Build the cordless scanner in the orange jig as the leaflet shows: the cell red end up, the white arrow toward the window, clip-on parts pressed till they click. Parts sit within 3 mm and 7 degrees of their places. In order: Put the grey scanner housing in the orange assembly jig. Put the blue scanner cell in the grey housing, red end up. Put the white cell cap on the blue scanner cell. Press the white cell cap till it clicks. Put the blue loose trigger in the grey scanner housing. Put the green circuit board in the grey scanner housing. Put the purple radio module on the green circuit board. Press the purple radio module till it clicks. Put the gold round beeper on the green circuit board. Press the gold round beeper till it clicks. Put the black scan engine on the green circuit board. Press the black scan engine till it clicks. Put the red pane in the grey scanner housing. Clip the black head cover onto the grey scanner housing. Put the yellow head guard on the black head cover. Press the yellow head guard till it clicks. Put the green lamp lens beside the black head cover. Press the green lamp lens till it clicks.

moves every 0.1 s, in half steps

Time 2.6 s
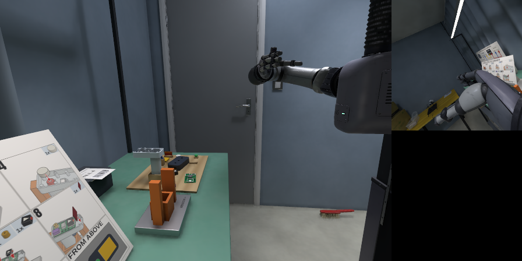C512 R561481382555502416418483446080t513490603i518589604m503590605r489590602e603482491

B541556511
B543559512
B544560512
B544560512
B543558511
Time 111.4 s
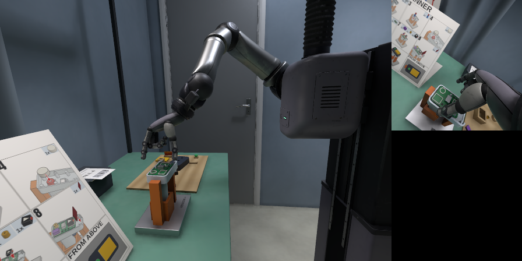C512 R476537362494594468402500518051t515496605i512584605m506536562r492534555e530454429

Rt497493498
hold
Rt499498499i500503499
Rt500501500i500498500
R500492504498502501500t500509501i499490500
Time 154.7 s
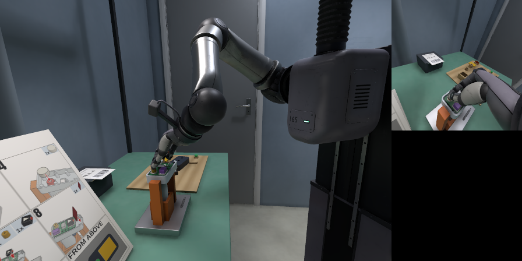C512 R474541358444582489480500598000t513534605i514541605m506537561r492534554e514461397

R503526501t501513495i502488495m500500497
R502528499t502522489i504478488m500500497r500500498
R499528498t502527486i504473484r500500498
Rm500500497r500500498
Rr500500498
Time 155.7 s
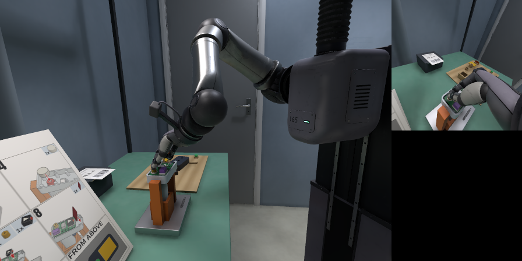C512 R474541358444582489480500598000t513534604i515540605m506538553r492535548e514462397

Ri505474484
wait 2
R500500500t503524488i504477487
R500496500t502510495i502492495m500499504r500499503
R500492500t500491499i498515501m500499507r500500505
R502486499t500483500i498522501m500499509r500500506
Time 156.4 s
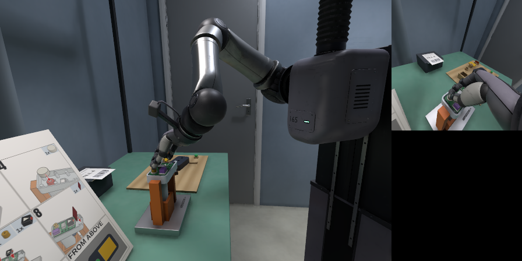C512 R474541358444582489480500598000t513534603i517543605m506537556r492535550e514461397

R503472501t500483501i497519501r500499505
R503464508499498498500i498510500
R505468544502494492500r500499502
R508482586505488485500
R509498621506484480500
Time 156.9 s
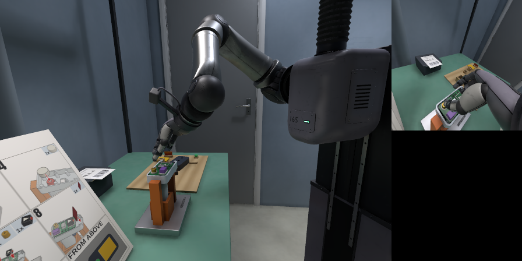C512 R474535364448584488477500597019t512517604i513561606m506537562r492534555e516457405

R510510634506482477500
R513516637506480477500
R514518636508480476500
R514516636508480476500
R513518634511482476500
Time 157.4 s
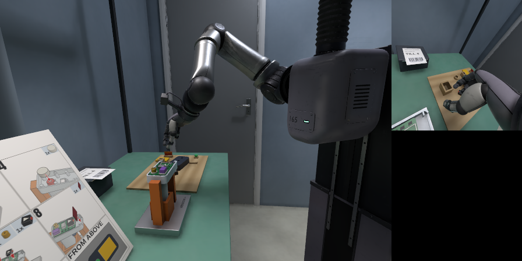C512 R477539393465593486463500593019t512517604i513561606m506537562r492534555e521454434

R512526633511480476500e550526625
R511538627512482478500
R509560613511482481500
R506584594509486485500
R504600564507490488500
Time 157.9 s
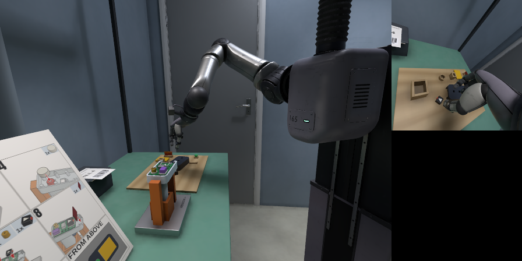C512 R479549420482598489450500587019t512517604i513561606m506537562r492534555e529461456

R499606539505494492500
R498588516
R498562504
R500530500
R502512499
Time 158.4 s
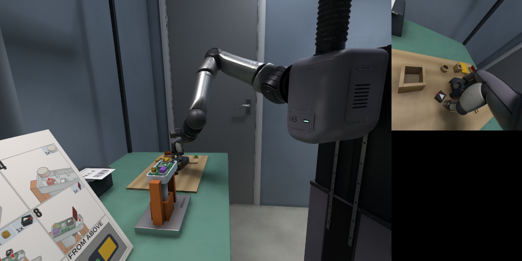C512 R479566425486599491448500585019t512517604i513561606m506537562r492534555e522469455

hold
hold
R501498497
hold
hold
R501498497
hold
R501498497
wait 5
R501502497
R501508497
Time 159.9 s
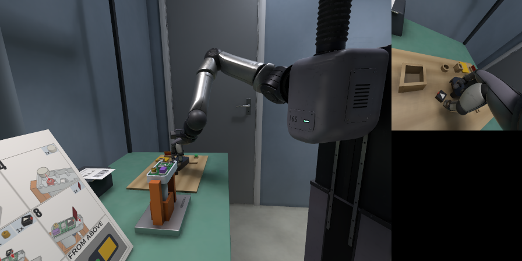C512 R479567425485598491448500586019t512517604i513561606m506537562r492534555e522469454

R498518497
R497528495501502502500
R495534496e479526490
R495534496
R498528497
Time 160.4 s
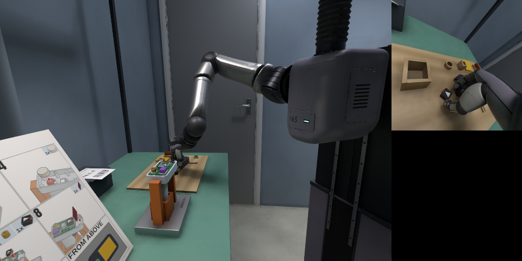C512 R478572425485598491449500586019t512517604i513561606m506537562r492534555e518473452

R498518497
R501510497
hold
hold
hold
Rt500504500i500495500
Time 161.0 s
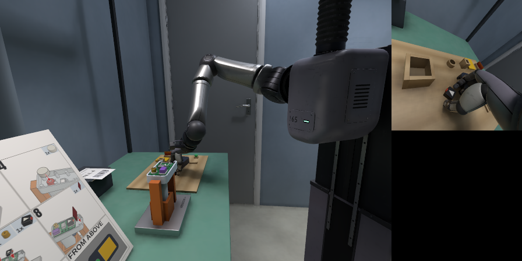C512 R477575424485598491449500586019t512517604i513561606m506537562r492534555e517475451

Rt500505500
Ri500494500
Rt500504500i500494500
Rt500503500i500494500
Rt500504500i500494500
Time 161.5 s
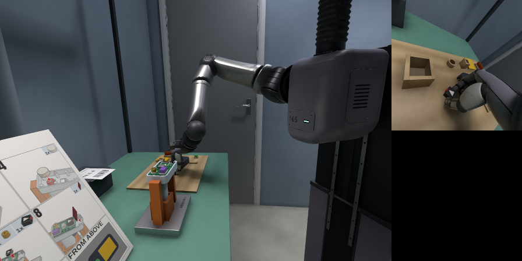C512 R477575424485598491449500586010t513522604i513553606m506537562r492534555e517475451

Rt500501500i500497499
Rt500505499i501494498m500500499r500500499
Rt501509497i502490496m500500497r500500497
Rt501512497i502489497
Rm500500497
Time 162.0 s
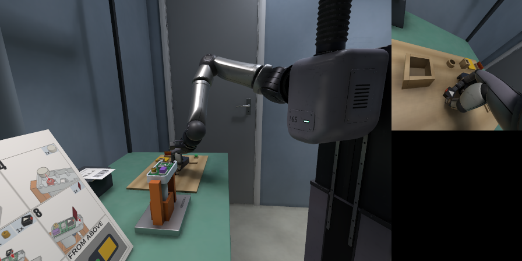C512 R477575424485598491449500586008t513523604i513551605m506537560r492534553e517475451

Rt501512497i501489497m500500497r500500498
Rr500500498
Rm500500497r500500498
hold
Rm500500498r500500498
R502496499m500500498
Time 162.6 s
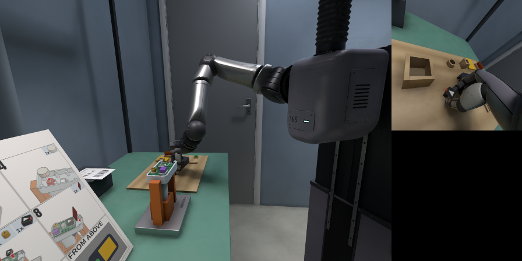C512 R477575424485598491449500586008t513524604i513551606m506537556r492534550e517475451

R502492499
R502482499m500500498r500501498
R501456497
R501428494502504499500
R502400484500514500500
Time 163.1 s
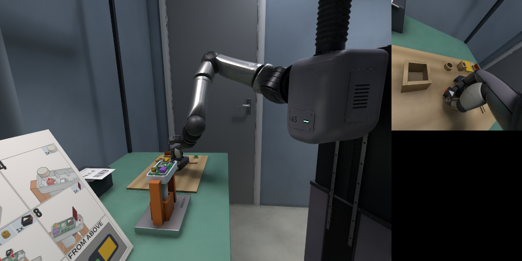C512 R477569424485598491449500586008t513524604i513551606m506537553r492535547e520471453

R503386475500526500500m500501499r499501499
R500392464500536500500
R502408458502542499500e502462466
R502430456502546499500
R501446454502548499500
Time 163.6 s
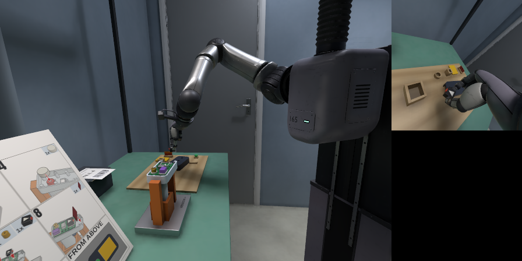C512 R478548418483598496473499596008t513524604i513551606m506538552r491536546e523461448

R501458454500548500500
R501464454501548502500
R501470454501548502500
R501474454500548500500
R501478454500548500500
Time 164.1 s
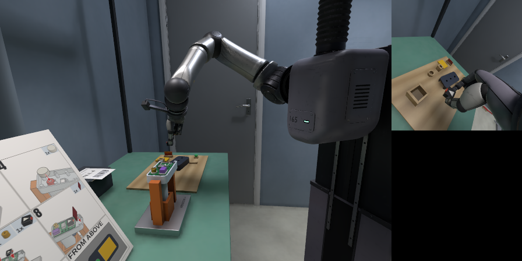C512 R478540409482598503509499600008t513524604i513551606m506538552r491536546e518458436

R502482456500548500500
R502484456500548500500
R501486457500546500500
R499488455500546500500
R499490455503546501500
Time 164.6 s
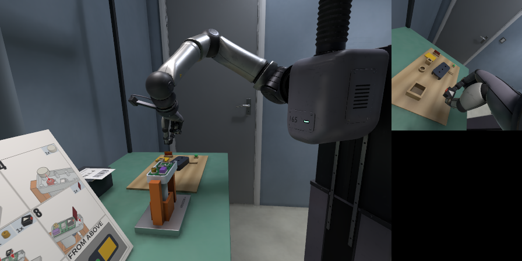C512 R478537400484598509543499590008t513524604i513551606m506538552r491536546e514460426

R501490454503548501500
R502490456500548500500
R502492456500548500500
R501492457500548500500
R501494457500548500500
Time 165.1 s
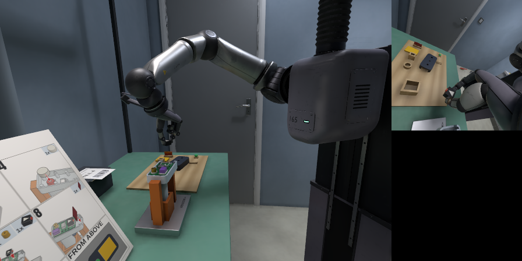C512 R478535390489598515572498569008t513524604i513551606m506538552r491536546e511464416

R501492457500548500500
R501494457500546500500
R501492457501546502500
R501494457501546502500
R501492457500548500500
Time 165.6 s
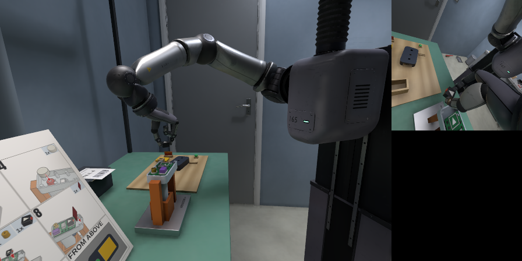C512 R478534381494598518592498540008t513524604i513551606m506538552r491536546e508468410

R501494457500548500500
R501492457500548500500
R502496458500548500500
R503500457500546500500
R503516460500544500500e487532499
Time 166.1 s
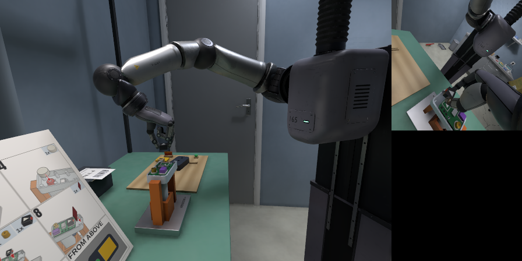C512 R478533372502598519600497505008t513524604i513551606m506538552r491536546e507472406

R500530464500540500500e484542505
R499540477500528500500e483546511
R500540488
R502526496500504500500
hold
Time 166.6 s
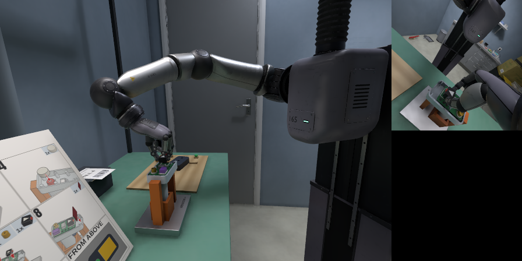C512 R478541368505598519599497486008t513524604i513551606m506538552r491536546e504480406

hold
hold
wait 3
R504500500
hold
hold
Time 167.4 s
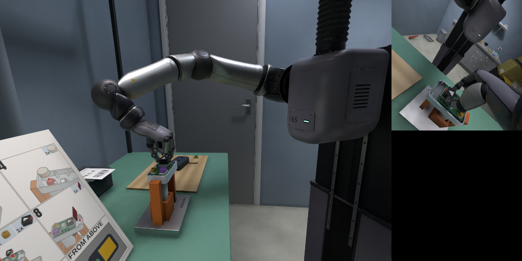C512 R478541368505598519599497486008t513524604i513551606m506538552r491536546e504480407

R503498501
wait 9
R503500501499502498500
R503502501499504498500
R503506501
R502510499
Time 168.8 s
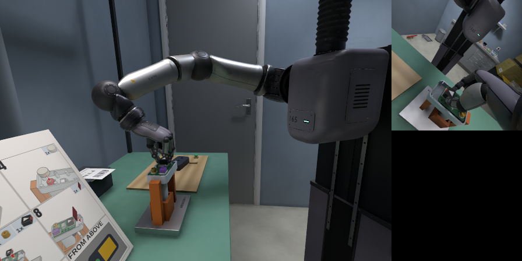C512 R478542368507598518599496485008t513524604i513551606m506538552r491536546e504480407

R503510498
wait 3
Rt500507498i501492497
Rt500502500i500498500
Rt500499500i500501500
Rt500498500i500502500
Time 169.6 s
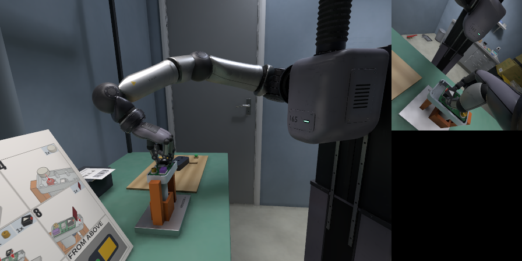C512 R478543368506598518599496485010t513522604i513552606m506538552r491536546e504481407

Rt500497500i500503500
Rt500497500i500503500
Rt500498500i499504500m500500501r500500501
Rt500501500i500504500m500499504r500499504
Ri500502499m500499505r500499505
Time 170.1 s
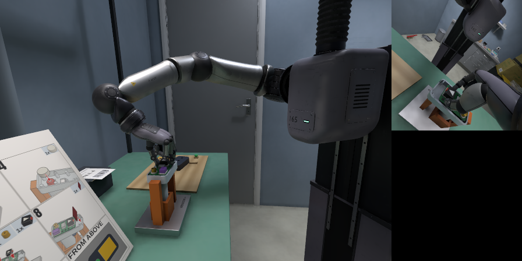C512 R478543368507598518599496485015t513520604i512557606m506538554r491536548e504481407

Rm499498507r501499504
Rm499499506r501499504
Rm500500502r500499504
R502494499m500500502
R503478501m500501502r500500502
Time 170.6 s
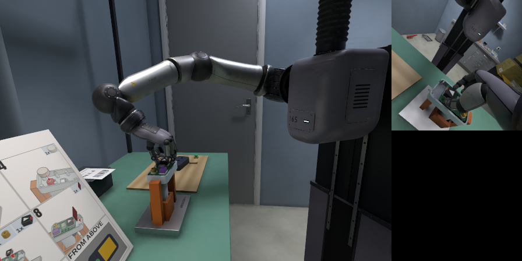C512 R478543368507598518599496485013t513521604i513558605m505536560r491534555e504481407

R503468501
R502470503500500504500
R503480505500500507500
hold
R504496502500500504500
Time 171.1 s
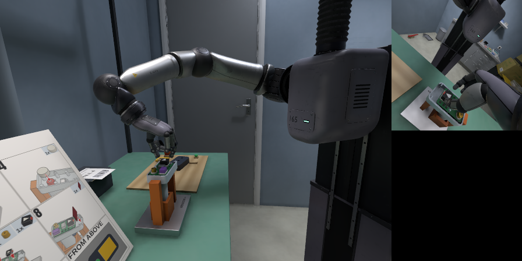C512 R478538369504598518599499485014t513521604i513558605m505537562r492534556e505477409

hold
hold
hold
Rt500505500i500497500
hold
Ri500497500
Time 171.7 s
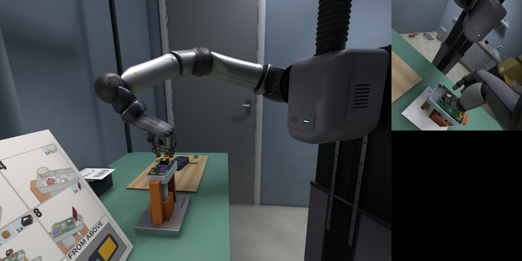C512 R478538369503598518599500485009t513524604i513556605m505537562r492534556e505477410

Rt500504500i500496500
Rt500504500
Rt500504500i500496500
Rt499504500i500496500
Rt499504500i500496500
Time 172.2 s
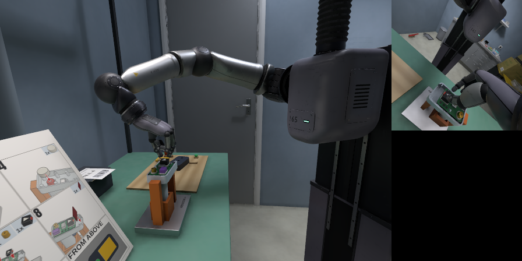C512 R478538369503598518599500485001t513530604i513551605m505537562r492534556e505477410

Rt500504500i501496500
Rt500504500i500496500
Rt500505500i500496500
Ri500496500
Ri501495500
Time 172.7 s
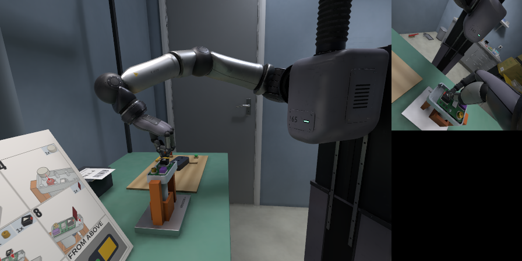C512 R478538369503598518599500485000t512535605i514546606m505537562r492534556e505477410

Rt501506498i501493498m500500499
Rt502515494i503486494m500500497r500500497
Rt501506498i501495498
R502500499m500500497
R502508499m500500497r500500498
